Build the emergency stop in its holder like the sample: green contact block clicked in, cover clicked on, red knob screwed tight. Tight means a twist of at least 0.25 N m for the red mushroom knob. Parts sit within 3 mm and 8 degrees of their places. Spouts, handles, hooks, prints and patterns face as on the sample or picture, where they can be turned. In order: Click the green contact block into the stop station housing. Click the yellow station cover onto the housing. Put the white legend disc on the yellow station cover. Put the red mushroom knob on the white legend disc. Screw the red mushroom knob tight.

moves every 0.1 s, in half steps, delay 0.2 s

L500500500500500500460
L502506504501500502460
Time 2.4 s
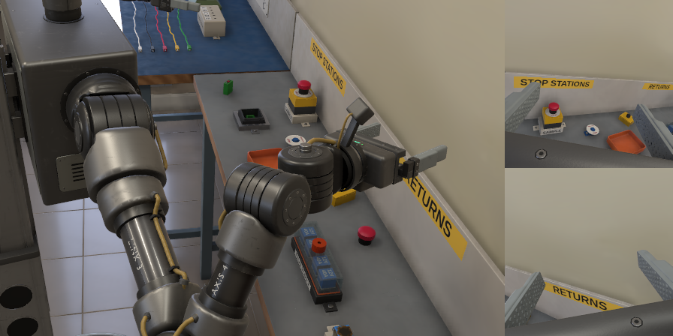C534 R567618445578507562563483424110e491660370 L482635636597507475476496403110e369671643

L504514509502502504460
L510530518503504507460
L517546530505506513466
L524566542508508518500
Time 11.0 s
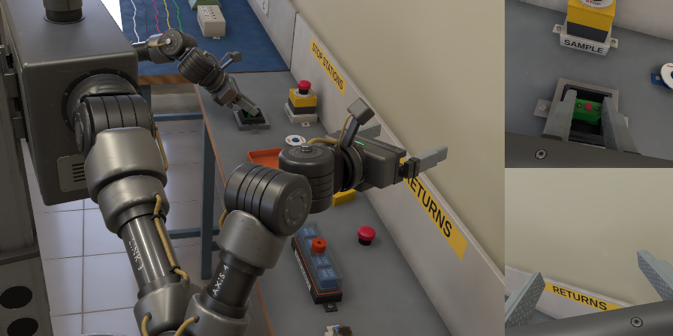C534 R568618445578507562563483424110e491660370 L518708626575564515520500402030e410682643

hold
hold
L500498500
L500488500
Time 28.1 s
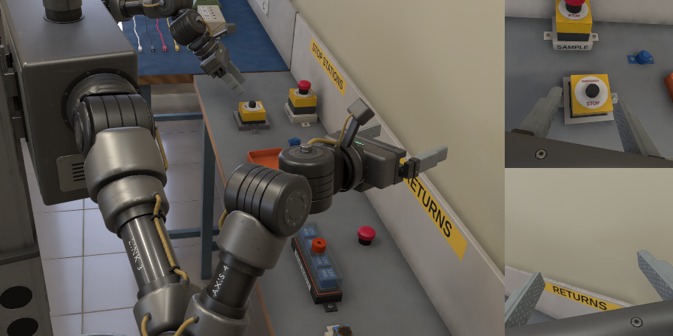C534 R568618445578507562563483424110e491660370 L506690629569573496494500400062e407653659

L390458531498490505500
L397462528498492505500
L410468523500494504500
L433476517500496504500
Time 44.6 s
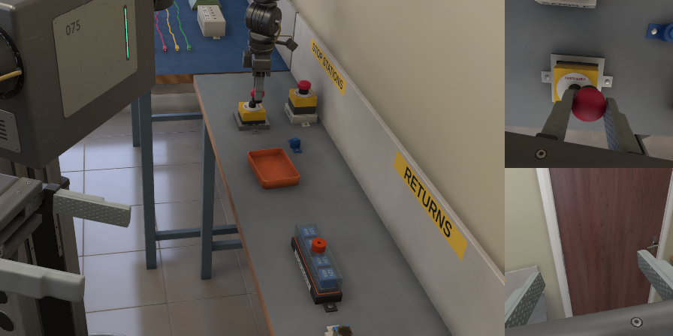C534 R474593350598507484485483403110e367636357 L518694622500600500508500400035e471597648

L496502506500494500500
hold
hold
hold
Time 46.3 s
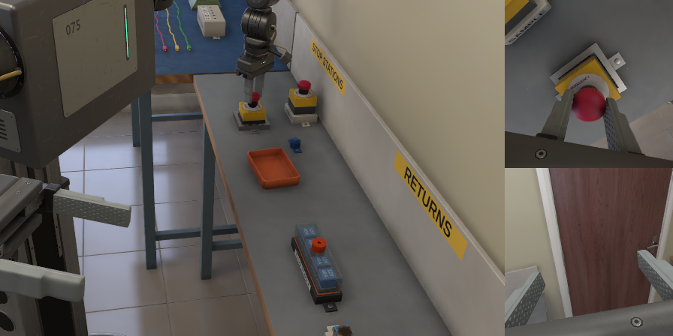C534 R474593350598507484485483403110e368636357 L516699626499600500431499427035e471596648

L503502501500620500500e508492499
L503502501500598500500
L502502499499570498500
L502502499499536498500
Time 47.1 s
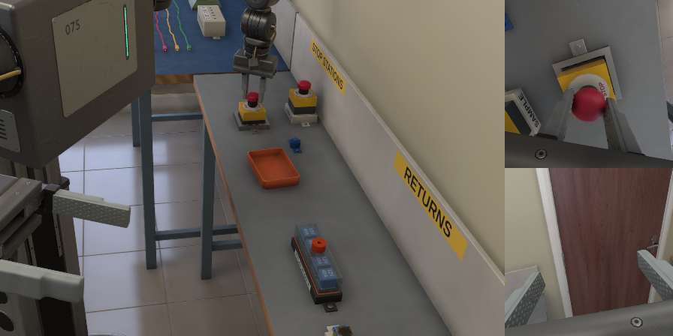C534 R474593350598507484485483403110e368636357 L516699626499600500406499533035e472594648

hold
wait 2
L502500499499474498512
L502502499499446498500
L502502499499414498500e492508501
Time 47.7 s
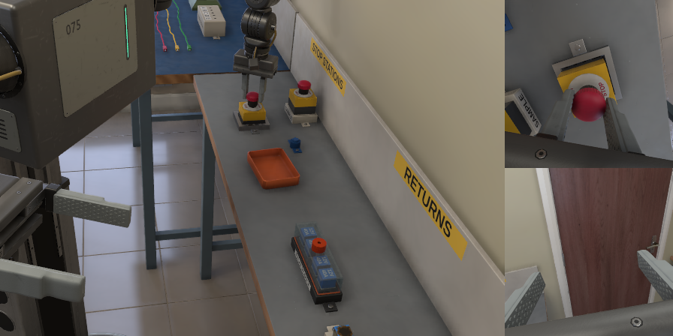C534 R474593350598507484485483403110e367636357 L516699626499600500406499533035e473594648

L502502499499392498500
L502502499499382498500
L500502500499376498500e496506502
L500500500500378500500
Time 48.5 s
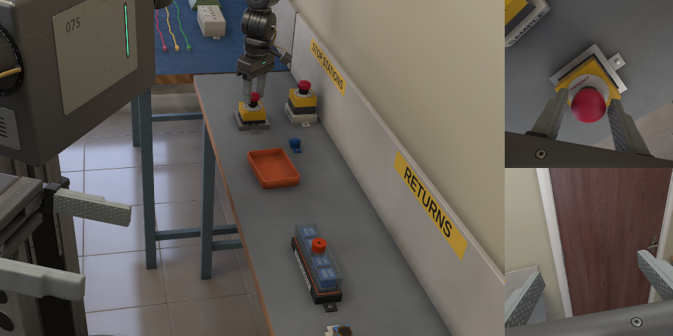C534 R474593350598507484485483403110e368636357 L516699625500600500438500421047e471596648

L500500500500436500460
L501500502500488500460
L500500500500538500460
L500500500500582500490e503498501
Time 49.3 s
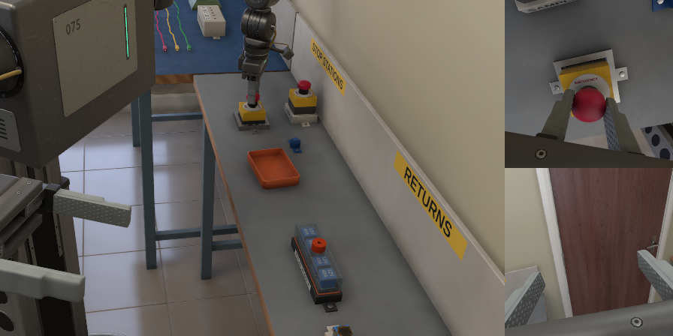C534 R474593350598507484485483403110e368636357 L516699626500600500476500403035e471596648

L500500500500622500500e500498500
L500500500500624500500
L502500499500618500500
L502500499500598500500
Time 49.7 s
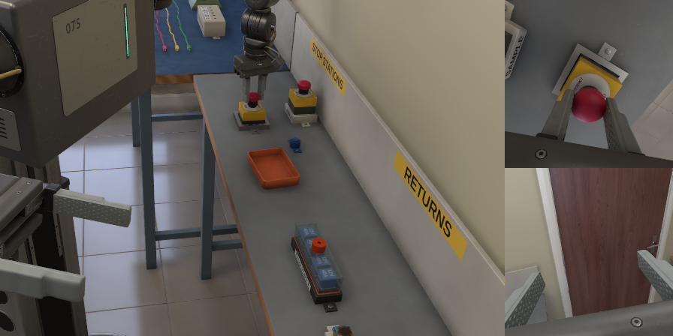C534 R474593350598507484485483403110e367636357 L516699626500600500408500461035e472595648

L500500500500570500500e498500501
L500500500500538500500
hold
hold
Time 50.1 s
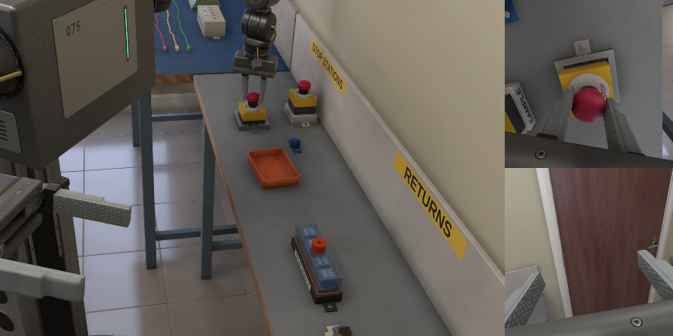C534 R474593350598507484485483403110e368636356 L516700626500600500404500527035e473594648

hold
L500500500500474500512
L500500500500446500500
L500500500502414499500
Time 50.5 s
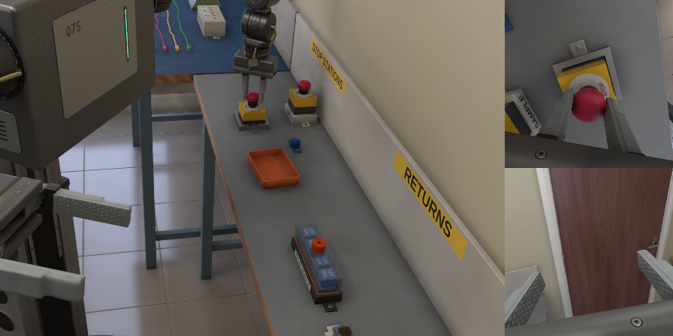C534 R474593350598507484485483403110e367635356 L516700626499600500406500533035e472594648

L500500500502394499500e496506502
L500500500499382498500
L501500502499380498500
L498502501500380500500e496510502
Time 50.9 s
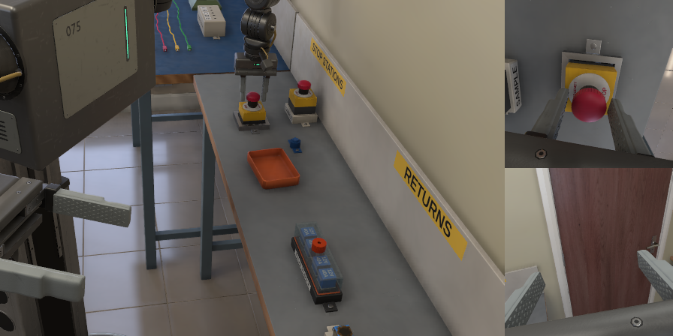C534 R474593350598507484485483403110e367636356 L516700625500600500402500482047e472594648

L500500500500378500500
L502500499500378500500
L500500500500382500500e494508500
L500500500500404500500
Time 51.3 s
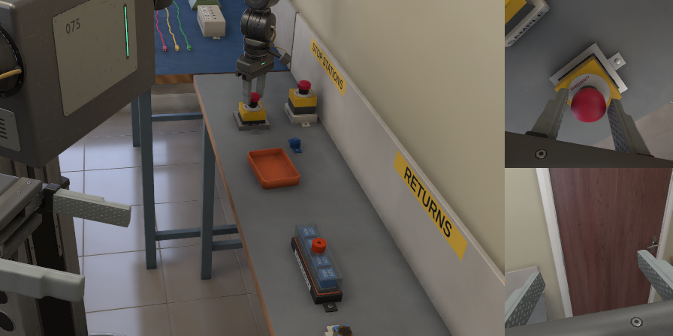C534 R474593350598507484485483403110e368636357 L516700625500600500438500422047e471596648

L500498500500434500460
L500498500500488500460
L500500500500538500460
L500502500500582500464e501500502
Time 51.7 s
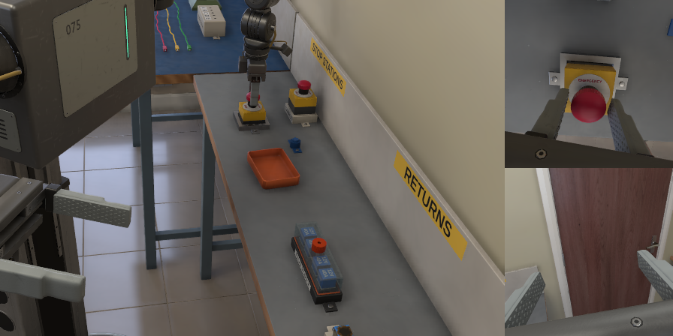C534 R474593350598507484485483403110e367636357 L516700626500600500510500400047e470597648

L500502500500606500500
L500502500500618500500
L500502500500622500500e506492500
L500502500500624500500
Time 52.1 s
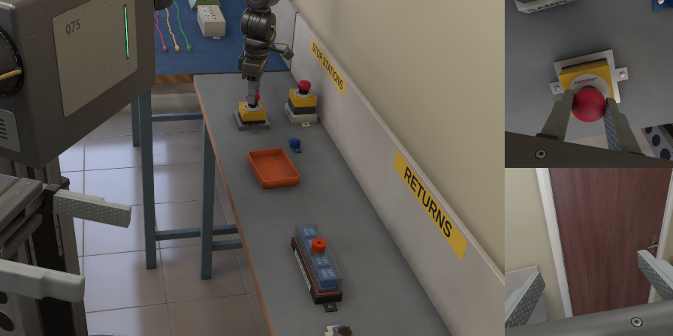C534 R474593350598507484485483403110e368636357 L516700626500600500466500406035e471596648

L500502500500622500500e500498500
L500502500500622500500
L500502500500618500500
L500502500500596500500
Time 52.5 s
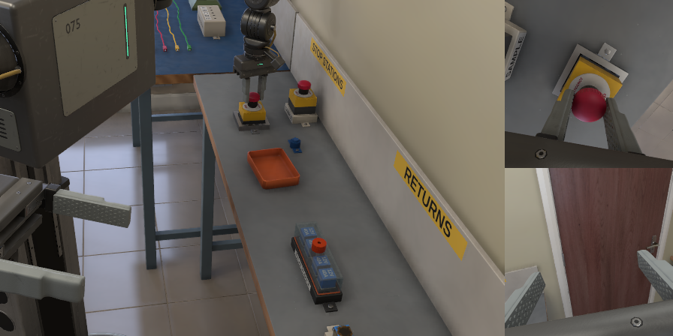C534 R474593350598507484485483403110e367636357 L516700625500600500408500462035e472595648

L501500502500568500500
L501500502500536500500
hold
hold
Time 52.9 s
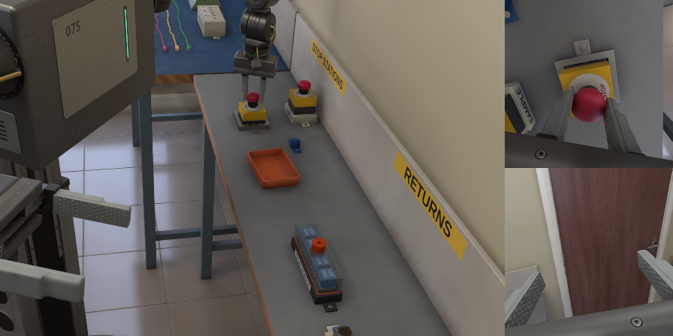C534 R474593350598507484485483403110e368636356 L516700626500600500404500527035e473593648

hold
L502502499500476500512e494510502
L502502499500448500500
L500502500500414500500
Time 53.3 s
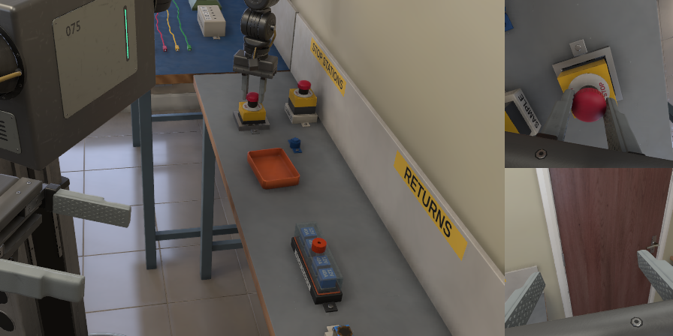C534 R474593350598507484485483403110e368636356 L516700626500600500405500533035e473593648

L498502501500392500500
L500500500500380500500e496508502
L500498500500378500500
L500498500500380500500e496510500
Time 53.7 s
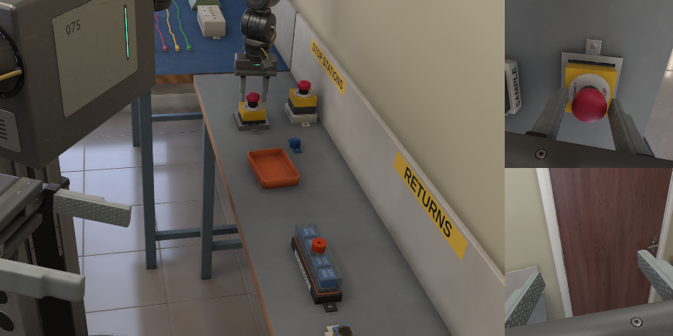C534 R474593350598507484485483403110e368636357 L516700626500600500402500482047e472594648

L498500501500378500500
L502500499500378500500e492512501
L500500500500382500500
L500500500500402500500
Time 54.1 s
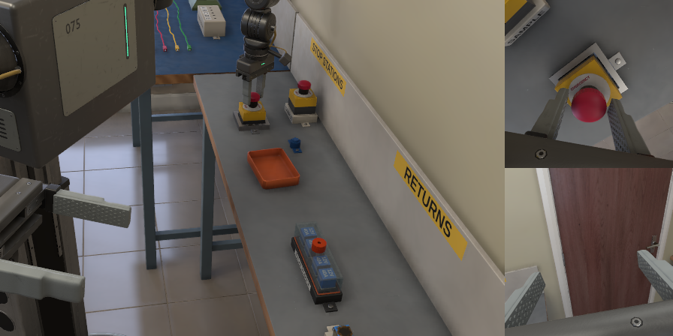C534 R474593350598507484485483403110e368636357 L516700626500600500447500415047e471596648

L500500500500434500460
L500500500500488500460
L500500500500538500460e499502503
L500500500502582499460
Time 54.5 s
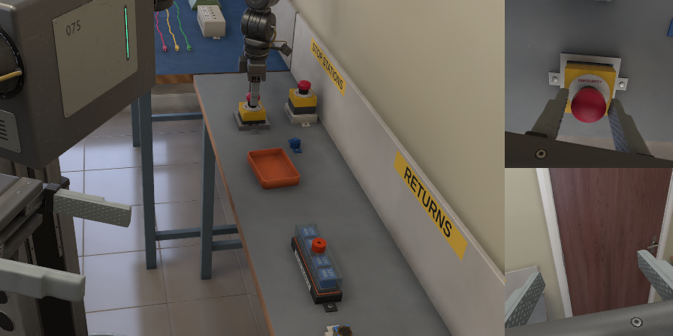C534 R474593350598507484485483403110e368635357 L516700626500600500510500400047e471597648

L500500500502608499490
L500500500500620500490e506494500
L500500500500622500490
L502500499500622500500e500498500
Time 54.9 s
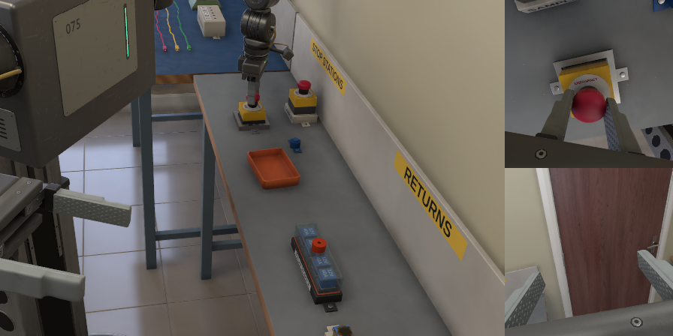C534 R474593350598507484485483403110e368636357 L516700626500600500466500406036e471596648

L500500500500622500500
L500500500500620500500
L500500500500616500500
L502500499500598500500e506496500
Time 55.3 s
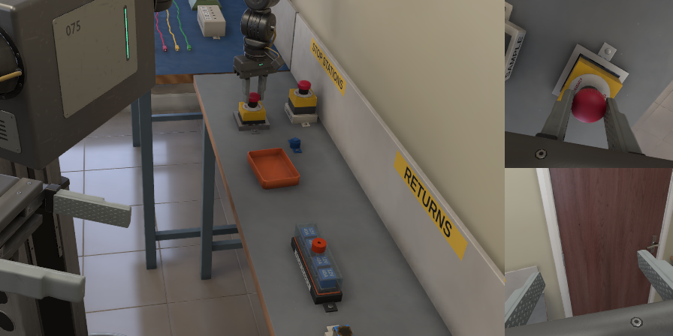C534 R474593350598507484485483403110e367636356 L516700626500600500412500453036e472595648

L502500499500570500500
L502500499500536500500
hold
hold
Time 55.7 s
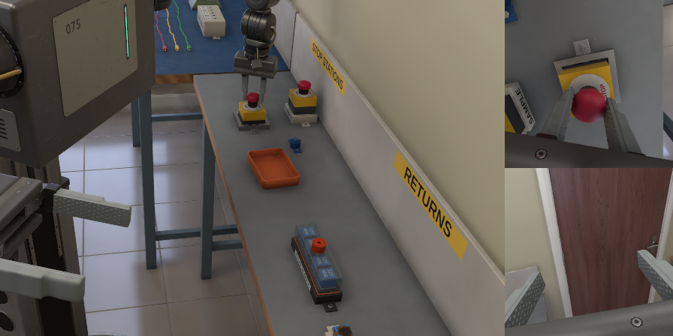C534 R474593350598507484485483403110e368635357 L516700626500600500403500523036e473594648

hold
L500500500499476498512
L500500500499446498500
L500500500500414500500e492508501
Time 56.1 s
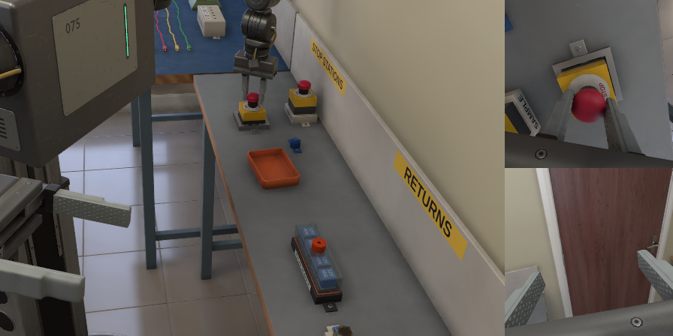C534 R474593350598507484485483403110e368636357 L516700625499600500405499533036e473593648

L500500500500394500500
L500500500500382500500
L500498500500378500500e498504501
L500500500500380500500
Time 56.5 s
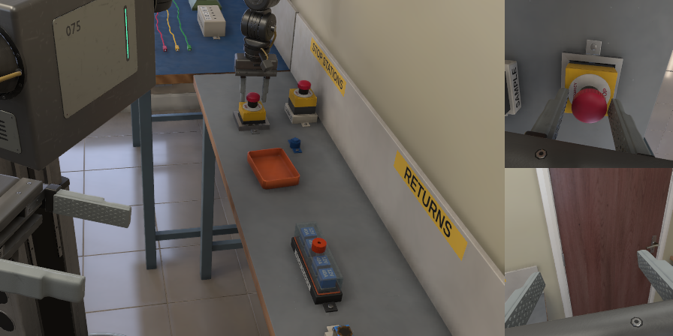C534 R474593350598507484485483403110e367636356 L516700625500600500402500482048e472595648

L500500500500378500500e496512502
L498502501500378500500
L500500500500382500500
L498500501500404500500e494508500
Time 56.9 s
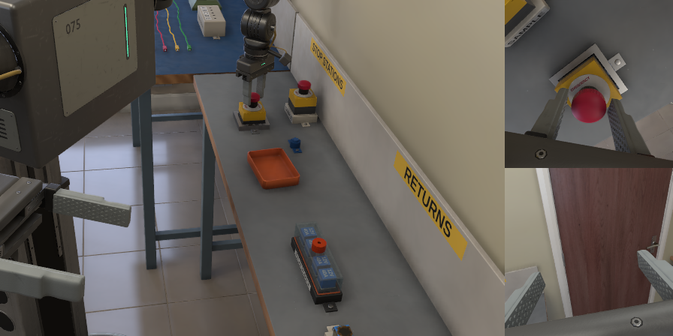C534 R474593350598507484485483403110e368636357 L516700625500600500446500416048e471595648

L500500500500434500460
L500500500500488500460
L500500500500538500460
L500500500500582500463e504498500
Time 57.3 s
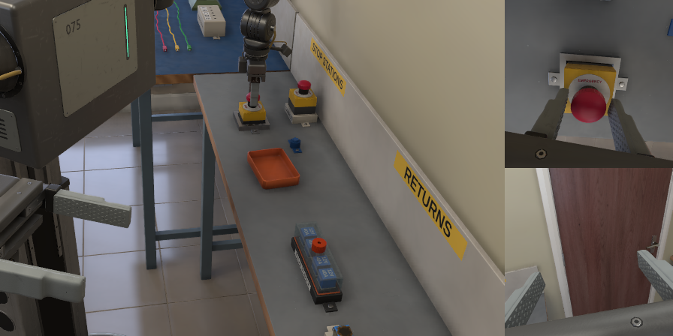C534 R474593350598507484485483403110e368636357 L516700626500600500510500400048e470597648

L500500500500608500500
L501500502500620500500
L501500502502620499500e508492499
L502500499502620499500
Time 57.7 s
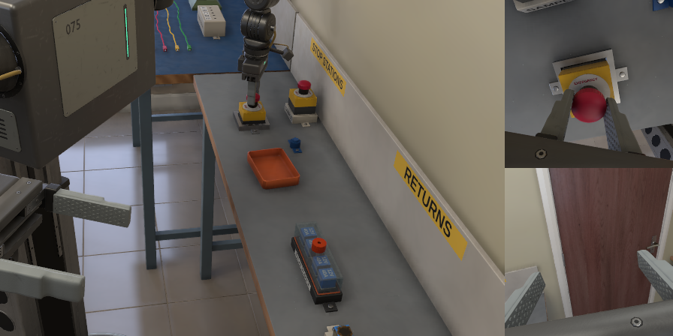C534 R474593350598507484485483403110e368636357 L516700625500600500466500406036e471596648

L502500499500620500500e506496500
L500500500500622500500
L500500500500618500500e502496499
L500500500500596500500
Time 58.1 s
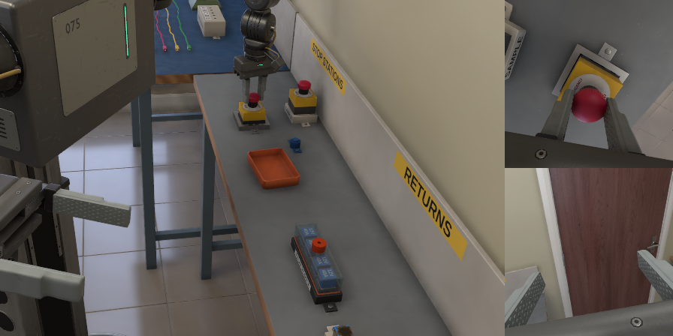C534 R474593350598507484485483403110e368636357 L516700626500600500412500452036e472594648

L500500500500570500500
L500500500500538500500
hold
hold
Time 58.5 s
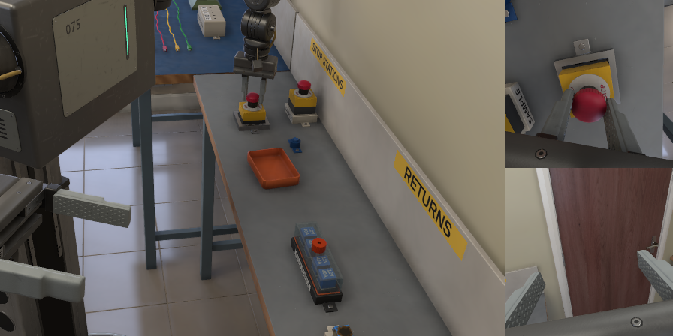C534 R474593350598507484485483403110e368636357 L516700626500600500404500527036e473593648

hold
L500500500499474498512
L500500500500446500500
L500500500500414500500e498506501
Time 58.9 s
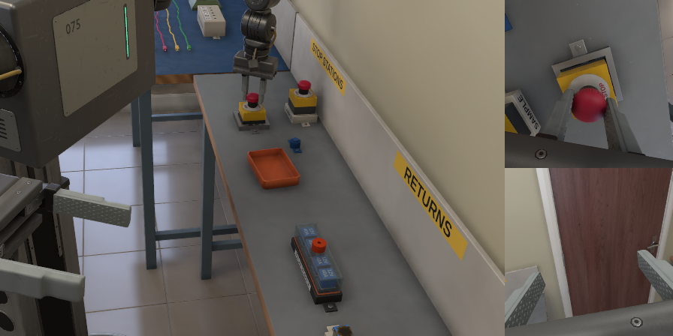C534 R474593350598507484485483403110e368636357 L516700626500600500406500533036e473593648

L500500500500394500500
L500500500502380499500e492512501
L500500500500378500500
L502500499500378500500
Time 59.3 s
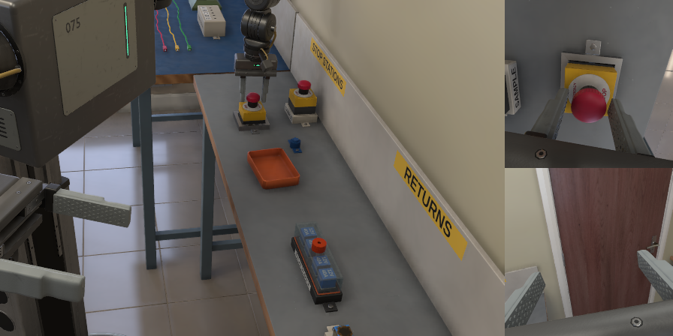C534 R474593350598507484485483403110e368636357 L516700625500600500402500482048e473594648

L500500500500380500500e496508502
L500500500500380500500
L500500500500382500500
L501500502500404500500e496510502
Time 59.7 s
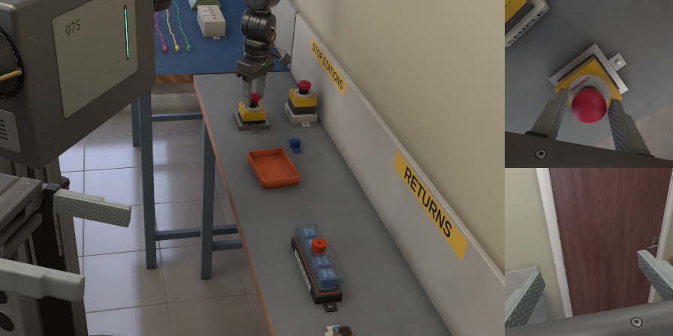C534 R474593350598507484485483403110e368635357 L516700625500600500446500416048e472595648

L500500500500434500460
L500500500500488500460
L500500500500538500460
L500500500502582499463
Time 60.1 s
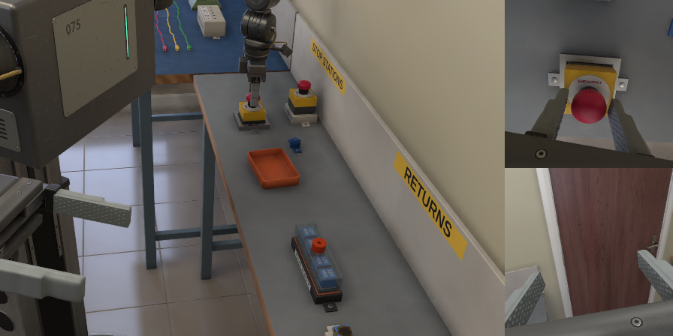C534 R474593350598507484485483403110e368636357 L516700626500600500510500400048e471597648

L500500500500606500500e504494500
L500500500500618500500
L502500499500622500500e500498500
L500500500500622500500
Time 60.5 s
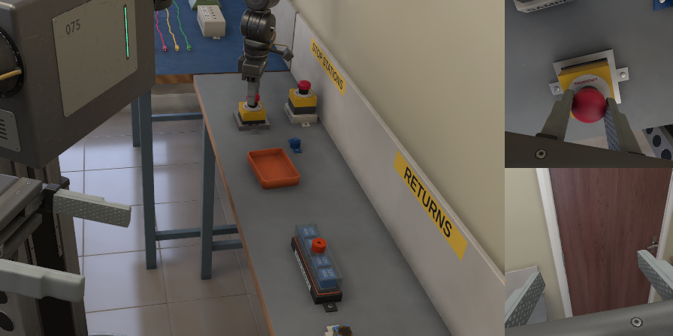C534 R474593350598507484485483403110e368636357 L516700626500600500466500406036e472596648

L500500500500620500500
L500500500500620500500
L500500500500618500500e506494500
L500500500500596500500
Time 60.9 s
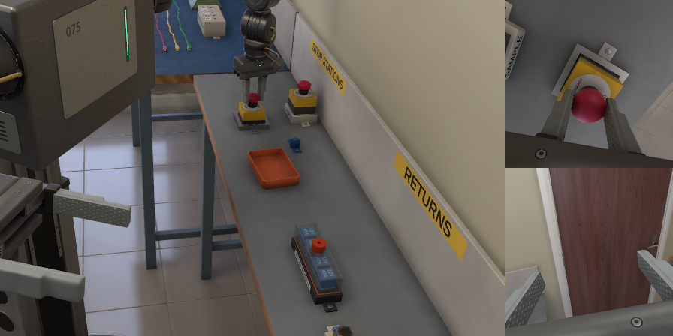C534 R474593350598507484485483403110e367635356 L516700626500600500408500461036e472594648

L500500500500570500500
L501500502500538500500
hold
hold
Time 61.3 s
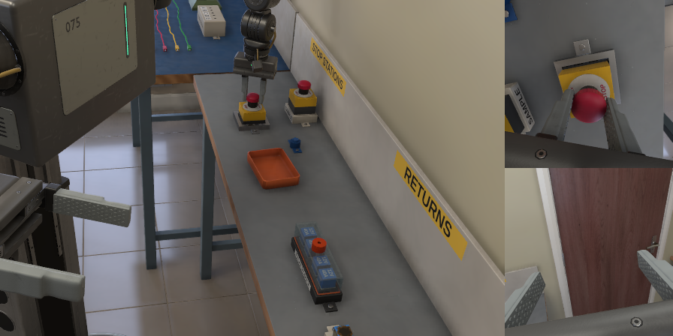C534 R474593350598507484485483403110e368636357 L516700626500600500404500527036e473593648

L500500500
hold
L500500500499486498512
L500500500500462500500
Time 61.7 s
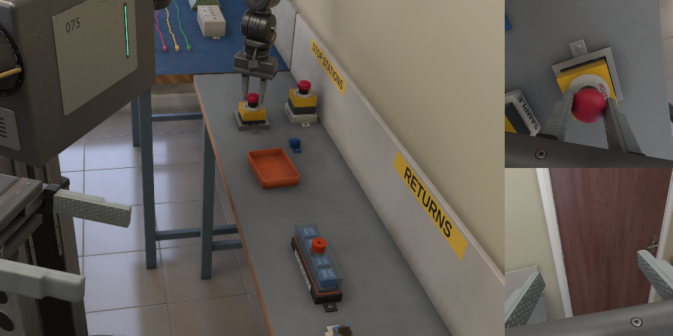C534 R474593350598507484485483403110e368636357 L516700626500600500406500533036e474593648

L500500500500432500500e494510500
L500500500500404500500
L500500500500386500500
L500498500500380500500e496506502
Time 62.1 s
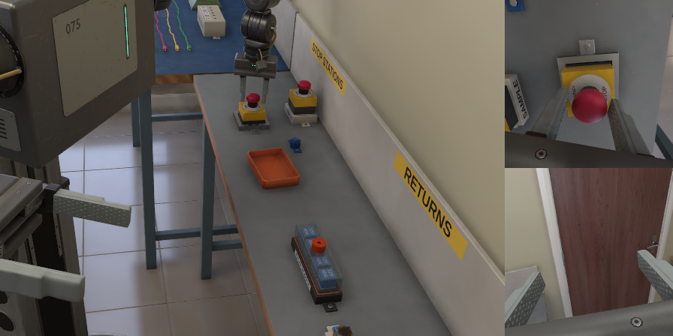C534 R474593350598507484485483403110e368636357 L516701626500600500400500502048e473593648

L500500500500378500500
L502500499500378500500
L500502500500378500500e498512501
L500500500500380500500
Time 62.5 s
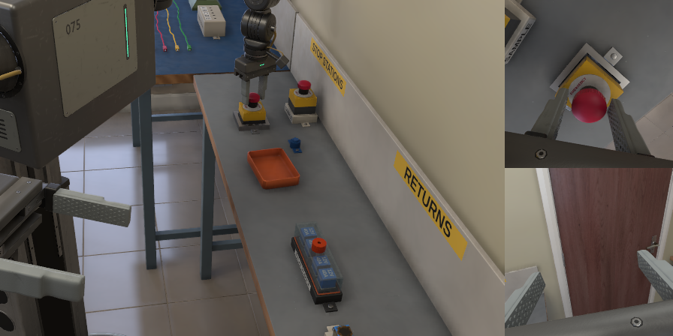C534 R474593350598507484485483403110e368635357 L516700626500600500423500436048e472595648

L500500500500392500500
L500500500500416500500
L500500500500460500460
L500500500502514499460e496504502
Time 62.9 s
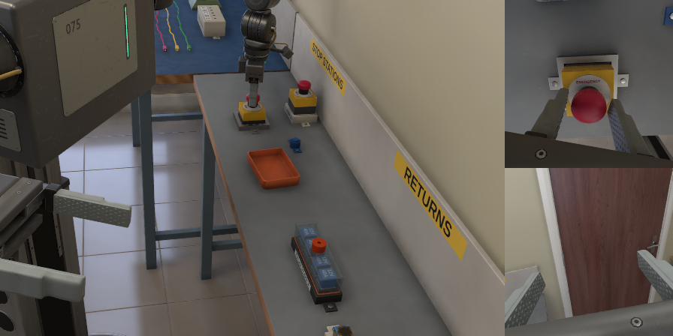C534 R474593350598507484485483403110e368636357 L516701626500600500500500400048e471596648

L500500500502562499460
L500500500500596500500
L500500500500614500464e506494500
L500500500500620500500
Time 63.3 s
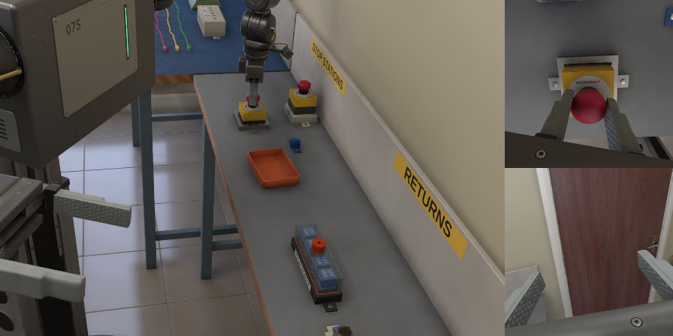C534 R474593350598507484485483403110e368636357 L516701626500600500485500401036e471596648

L500500500500622500500e502496499
L500500500500622500500
L500500500500622500500
L500500500500622500500e508492499
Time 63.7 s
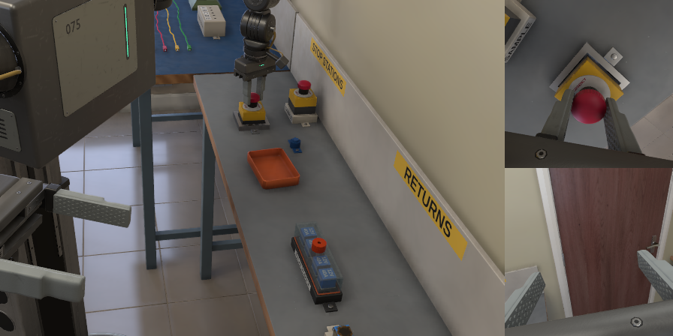C534 R474593350598507484485483403110e368636357 L516701626500600500418500443035e472595648

L500500500500608500500
L500500500500584500500
L500500500500554500500
hold
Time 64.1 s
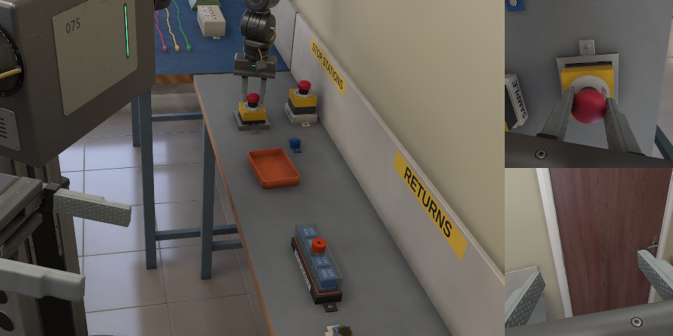C534 R474593350598507484485483403110e368635357 L516701626500600499401500517035e473593648

hold
hold
L500500500502476499512e498504501
L500500500502446499500
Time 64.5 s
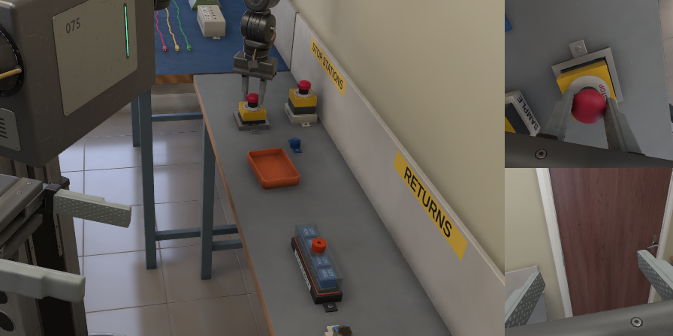C534 R474593350598507484485483403110e368636357 L516701626500600500406500533035e474592648

L501500502500414500500e492512501
L501500502500392500500
L500498500500382500500
L499498498500380500500e498506501
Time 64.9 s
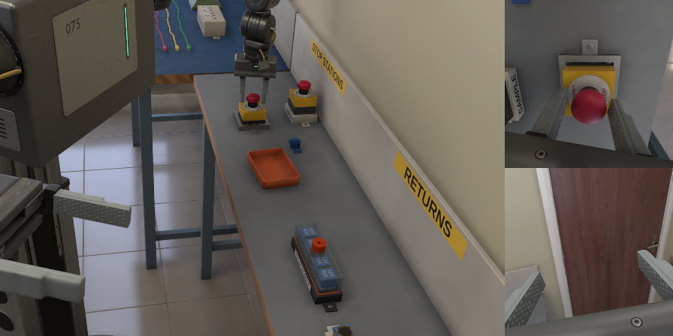C534 R474593350598507484485483403110e367636357 L516701626500600500400500492047e473593648

L500500500500380500500
L500500500500376500500
L500500500500378500500e494510502
L500500500500382500500
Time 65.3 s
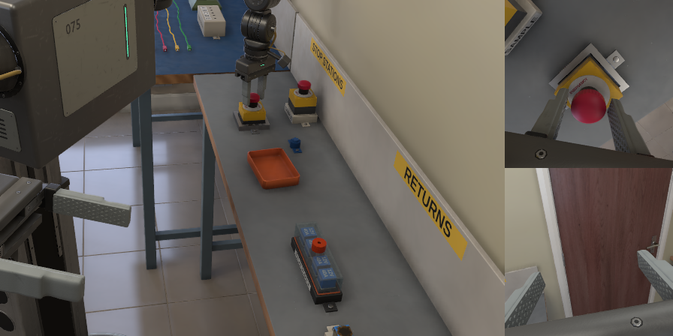C534 R474593350598507484485483403110e368635357 L516700625500600500430500428047e472595648

L500500500500404500500
L498500501500434500460
L500500500500488500460
L500500500502538499460e498502501
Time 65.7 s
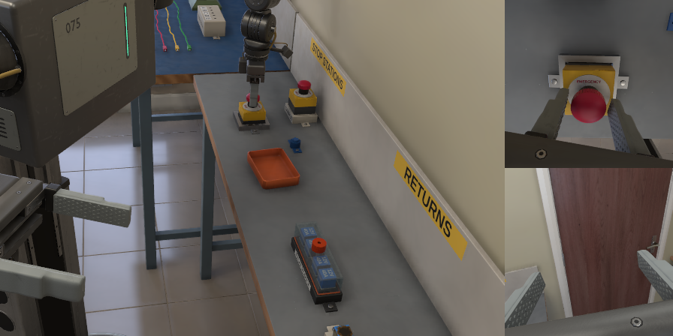C534 R474593350598507484485483403110e368636357 L516701626500600500506500400047e472596648

L500500500500582500462
L500500500500606500500
L502500499500620500500e506494500
L502500499500622500500
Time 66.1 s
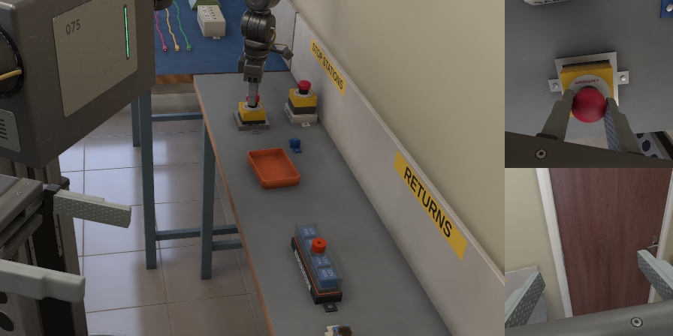C534 R474593350598507484485483403110e368636357 L516701626500600500476500403035e471596648

L502500499500624500500
L501500502500622500500e500496500
L500500500500622500500
L500500500500616500500
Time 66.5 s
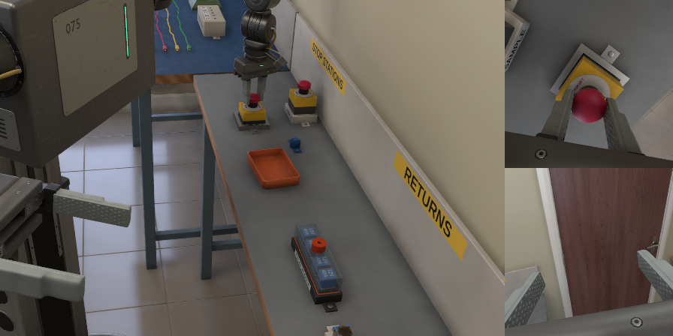C534 R474593350598507484485483403110e368636357 L516701625500600500412500453035e473594648

L500500500500596500500
L500500500500568500500
L500500500500536500500
hold
